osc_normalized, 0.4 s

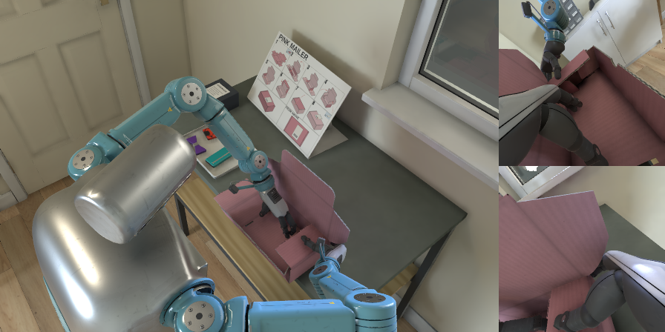R 530 -107 71, 15 88 -44, 88 -32 -35, 78, tips 21 -1 124, 21 92 125, 4 92 125. L 482 33 36, 1 -1 -100, -16 99 -1, 96, tips 15 9 124, 21 -103 125, 4 -104 125. Base. Camera -59 -551 1173, 41 54 -74, 79 -61 0

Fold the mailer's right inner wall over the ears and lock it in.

[0.000, 0.000, 0.000, 0.000, 0.000, 0.000, -0.30, 0.001, 0.008, -0.001, 0.000, 0.000, 0.000, 0.000, 0.000, 0.000, -0.373, -0.011, 0.337, -0.006, -0.033, 0.001, -1.00, 0.003, 0.003, -0.006, 0.000, 0.000, 0.000, 0.000, 0.000, 0.000, 0.000, 0.000, 0.000]
